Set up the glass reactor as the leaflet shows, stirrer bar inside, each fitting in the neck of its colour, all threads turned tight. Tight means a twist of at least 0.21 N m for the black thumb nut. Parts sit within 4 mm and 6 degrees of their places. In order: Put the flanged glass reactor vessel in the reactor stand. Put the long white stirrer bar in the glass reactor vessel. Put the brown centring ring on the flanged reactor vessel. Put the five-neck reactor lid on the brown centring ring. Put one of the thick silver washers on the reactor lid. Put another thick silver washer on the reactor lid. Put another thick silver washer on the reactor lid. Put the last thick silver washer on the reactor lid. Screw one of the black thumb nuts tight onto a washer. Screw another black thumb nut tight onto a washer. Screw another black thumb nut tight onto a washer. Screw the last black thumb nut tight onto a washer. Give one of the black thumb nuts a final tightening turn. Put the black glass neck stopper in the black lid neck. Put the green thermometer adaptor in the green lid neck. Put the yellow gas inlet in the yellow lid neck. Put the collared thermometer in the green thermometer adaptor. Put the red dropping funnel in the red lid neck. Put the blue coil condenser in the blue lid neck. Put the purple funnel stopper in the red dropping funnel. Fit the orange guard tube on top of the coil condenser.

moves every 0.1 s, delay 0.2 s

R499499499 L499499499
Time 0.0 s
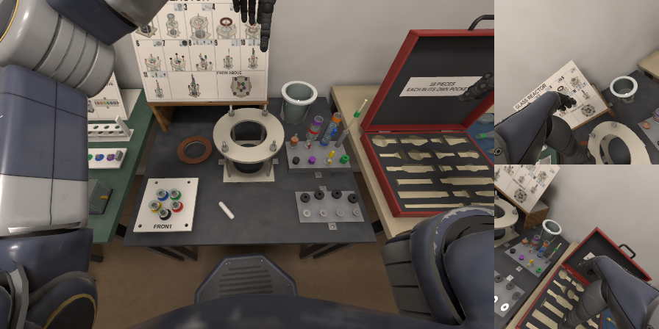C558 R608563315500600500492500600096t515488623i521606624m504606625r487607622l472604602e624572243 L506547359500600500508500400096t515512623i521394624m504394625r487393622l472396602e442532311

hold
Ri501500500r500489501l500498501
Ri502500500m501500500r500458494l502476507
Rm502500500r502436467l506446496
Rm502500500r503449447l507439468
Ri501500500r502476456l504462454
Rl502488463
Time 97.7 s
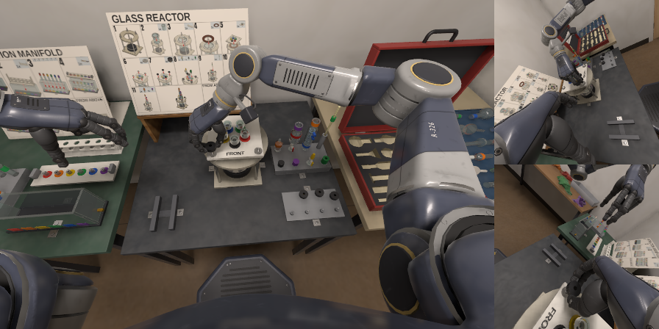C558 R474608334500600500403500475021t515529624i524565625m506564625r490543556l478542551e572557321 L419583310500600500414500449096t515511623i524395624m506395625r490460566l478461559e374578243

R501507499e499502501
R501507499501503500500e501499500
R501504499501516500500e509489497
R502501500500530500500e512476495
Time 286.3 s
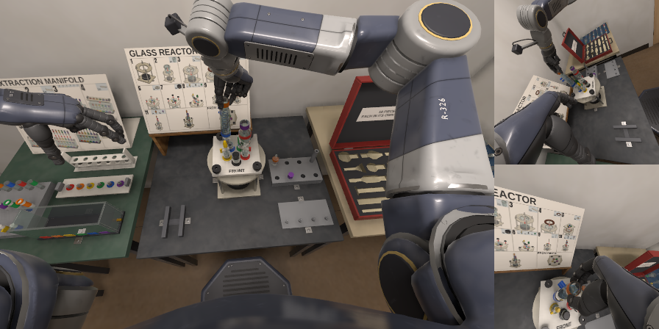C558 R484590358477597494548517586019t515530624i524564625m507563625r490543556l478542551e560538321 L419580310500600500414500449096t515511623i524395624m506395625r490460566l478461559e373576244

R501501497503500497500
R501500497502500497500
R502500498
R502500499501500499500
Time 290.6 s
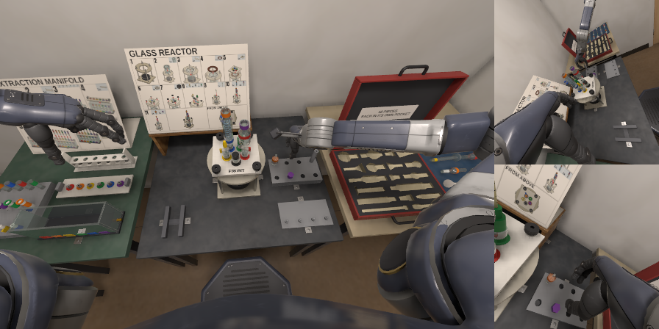C558 R540643353497600498504502600038t515520624i524573625m507573625r490540566l479539559e607559299 L419580311500600500414500449096t515511623i524395624m506395625r490460566l478461559e373576244

R505536494501496499500e499525495
R503528496501497499500e498520497
R502518498e499512498
R501509499
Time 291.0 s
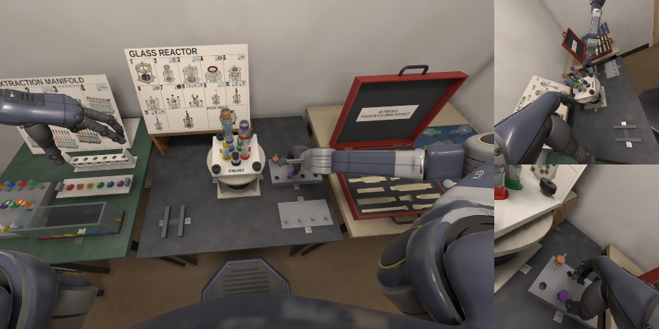C558 R544665349499600499493501600038t515520624i524573625m507573625r490540566l479539559e608575294 L419581311500600500414500449096t515511623i524395624m506395625r490460566l478461559e373577244

R500504499501500500500
R501502500
hold
hold
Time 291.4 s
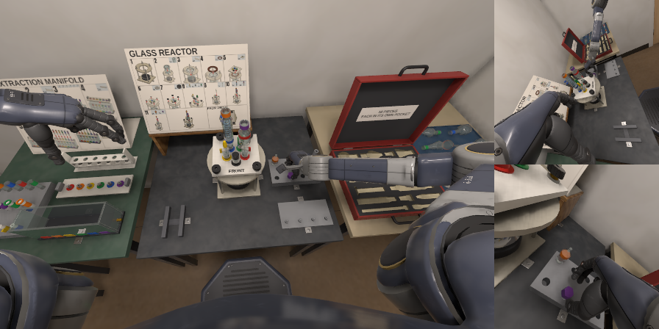C558 R545669349499600500492500600038t515520624i524573625m507573625r490540566l479539559e608577294 L419580311500600500414500449096t515511623i524395624m506395625r490460566l478461559e373576244

hold
hold
hold
R499500499
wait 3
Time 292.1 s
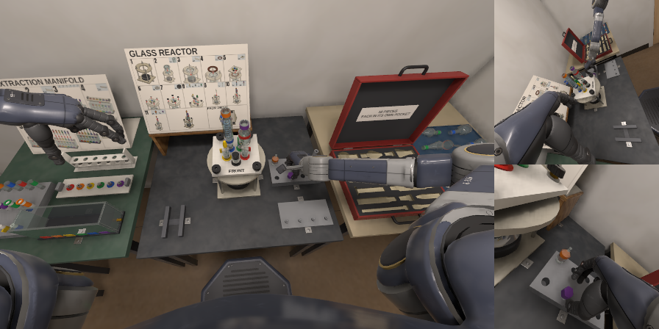C558 R544669349499600500492500600038t515520624i524573625m507573625r490540566l479539559e608577294 L419580311500600500414500449096t515511623i524395624m506395625r490460566l478461559e373576244

R501507500
R502516500499499499500t500501500m500499500
R501518499t500506499i499498500m500497499
R500515499t500503500i499497500m500496500
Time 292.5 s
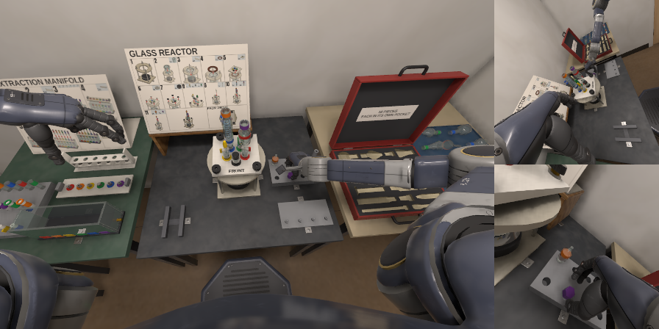C558 R545672350500600500492500600038t515520624i524573625m507573625r490540566l479539559e608578294 L419580311500600500414500449096t515511623i524395624m506395625r490460566l478461559e373576244

R501508499t500504500i500495500m500495500
R501502499t500503500i500495500m500496500
Rt500504500i500495500m500495500
Rt500504500i500495500m500495500
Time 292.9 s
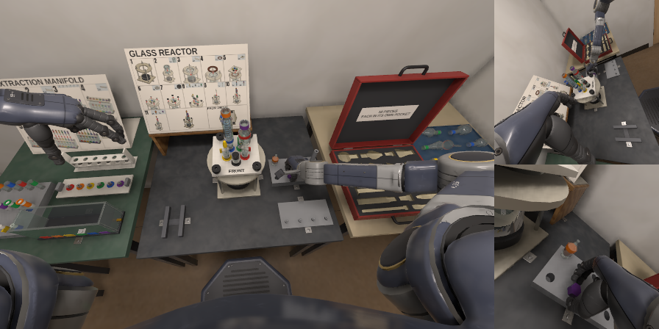C558 R545677350500600499491501600028t515525624i524568625m507568625r490540566l479539559e606583293 L419580311500600500414500449096t515511623i524395624m506395625r490460566l478461559e373576244

Rt500503500i500495500m500495500
Rt500504500i500495500m500495500
Rt500499500i500495500m499500500
Rt500501500i500499500m500499500
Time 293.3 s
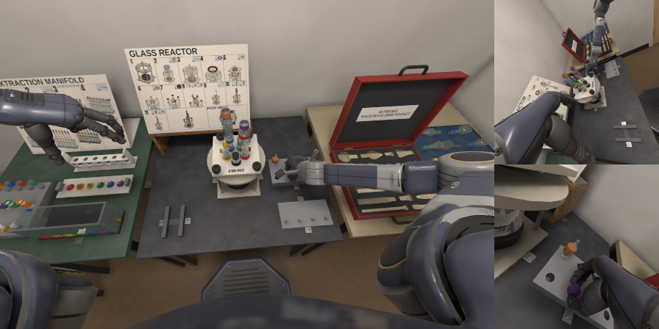C558 R545677350500600499491501600020t515528624i524563625m507563626r490540566l479539559e606583293 L419580311500600500414500449096t515511623i524395624m506395625r490460566l478461559e373576244

Rt500507498i499497499m500496498r500500499
Rt501514496i499495498m500493497r500500497l500500497
hold
Rt501512497i499495498r500500497
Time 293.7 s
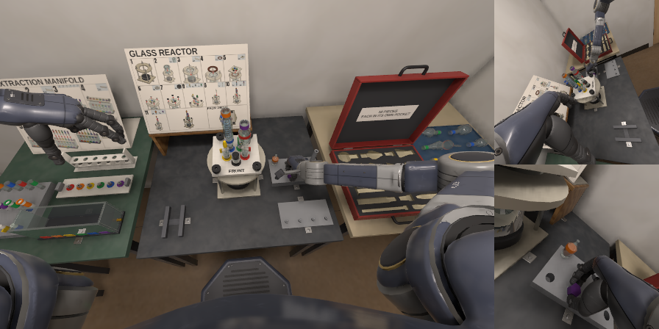C558 R545677350500600499491501600018t515529624i524561625m507562625r490540565l479539559e606583293 L419580311500600500414500449096t515511623i524395624m506395625r490460566l478461559e373576244

Rm500493498r500500497l501501498e502511491
Rl501501498e504524479
Rr500500497l501501498e503529474
Rt500511497r500501497l500500498e500530473
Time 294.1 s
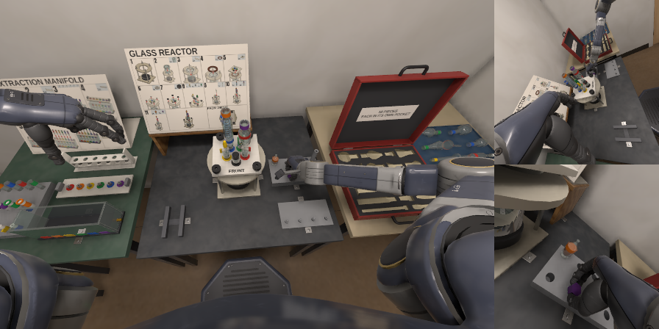C558 R545677350500600499492501600016t516530624i523561625m507562625r490540561l479540556e607585292 L419580311500600500414500449096t515511623i524395624m506395625r490460566l478461559e373576244

Re496531472
Rt499511497r500501498l500500498e493531472
Re490530473
Re486530473
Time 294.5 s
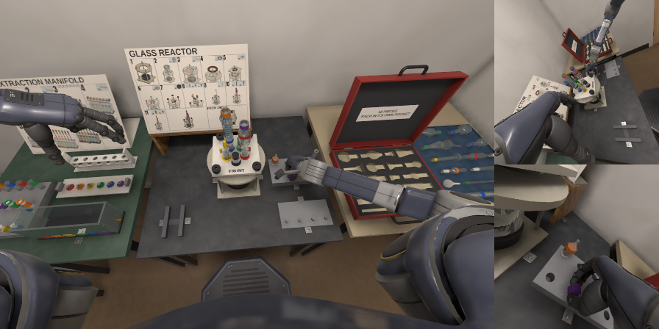C558 R545677350500600499491501600016t516530624i523561625m507562626r490541558l479540553e606601276 L419580311500600500414500449096t515511623i524395624m506395625r490460566l478461559e373576244

R500499499r500501498l500501499e483529474
R500498499e482525478
R500491499e491512488
R500482499m499493497r499502499l500501499e501499499
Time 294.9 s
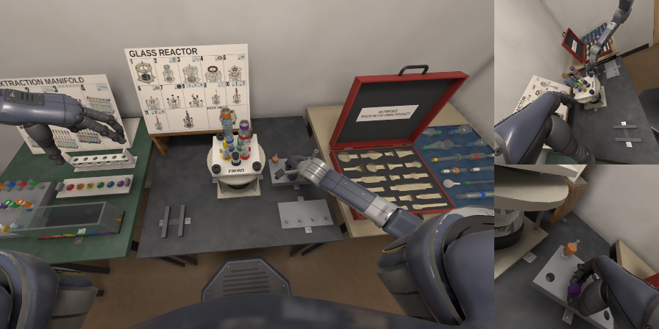C558 R545677350500600499491501600016t516530624i523561625m507562626r490542556l478541552e599614265 L419580311500600500414500449096t515511623i524395624m506395625r490460566l478461559e373576244

R500473500501499500500e507492504
R498465500500498500500e510489508
R494453499500496500500e511484515
R488443499500493500500t499512497e512480522
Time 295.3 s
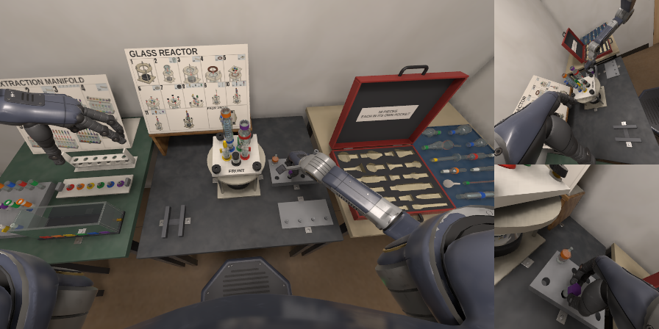C558 R545668350500600500491500600016t516530624i523561625m506562625r490543555l478542551e600613265 L419581311500600500414500449096t515511623i524395624m506395625r490460566l478461559e373576244

R482440499500491500500t499513497i500495499m500492497e509477529
R478440499500491500500t500514496i499494498m500491496e505475534
R475440499500490500500t500516495e501473537
R473442499499489500500i499494498e496471540
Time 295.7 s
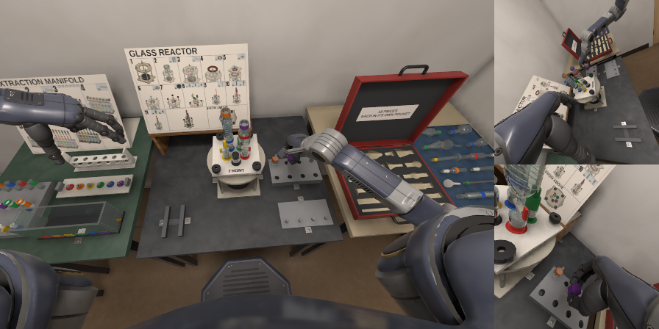C558 R537639350501600500478500598016t515530624i524560625m506562625r490543555l478542551e605601278 L419580311500600500414500449096t515511623i524395624m506395625r490460566l478461559e373576244

R471443499499489500500e492469541
R469444499500489500500e488466541
R467445499500489501500e483466539
R466446500500490501500e478467537
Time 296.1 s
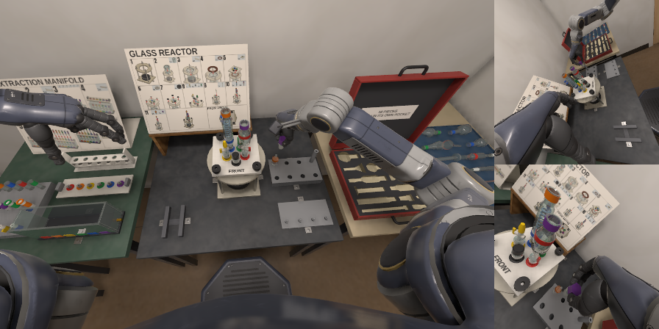C558 R524614349501600500462500592015t515531624i524560625m506562625r490543555l478542551e602588295 L419581311500600500414500449096t515511623i524395624m506395625r490460566l478461559e373576244

R466450500500491500500e476466534
R467456499500492500500
R469464499500493500500
R473474499500495501500
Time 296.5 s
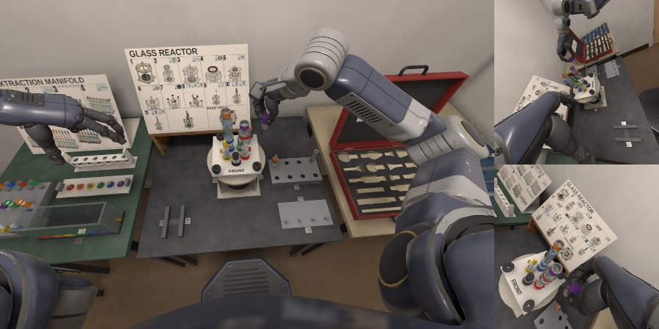C558 R508592350501600500449501586015t515531624i524560625m506562625r490543555l478542551e592573311 L419581311500600500414500449096t515511623i524395624m506395625r490460566l478461559e373576244

R479488499500497501500
R485499499500498500500
R492506499
R498508499501499501500
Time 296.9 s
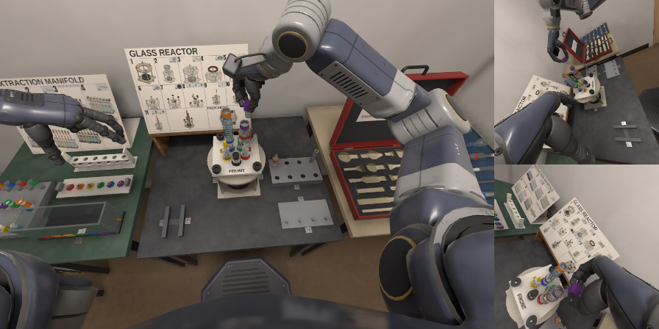C558 R499585349501600500444501583015t515531624i524560625m506562625r490543555l478542551e584568316 L419581311500600500414500449096t515511623i524395624m506395625r490460566l478461559e373576244

R501505499
hold
R502500499500500500500
hold
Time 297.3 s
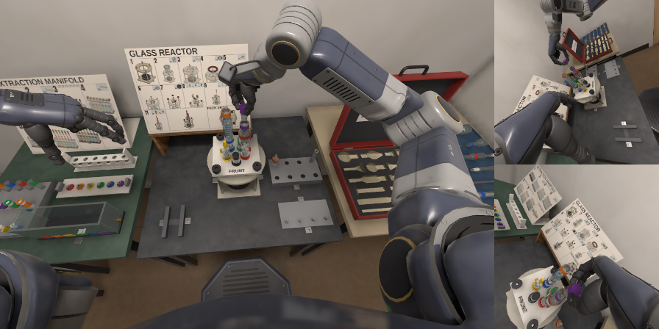C558 R497587350500600500443500582015t515531624i524560625m506562625r490543555l478542551e583569316 L419580310500600500414500449096t515511623i524395624m506395625r490460566l478461559e373576244

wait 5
R502499498
hold
hold
R501500499500499500500
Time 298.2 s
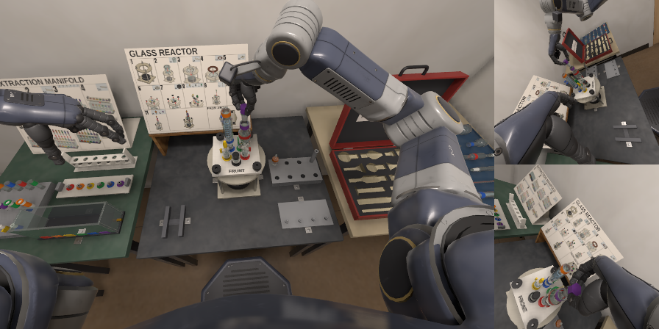C558 R498588349500600500443500582015t515531624i524560625m506562625r490543555l478542551e583569316 L419581311500600500414500449096t515511623i524395624m506395625r490460566l478461559e373576244

R500501498500495500500
R500502497500491500500
R501502497501490500500e505503497
R501503497501490500500
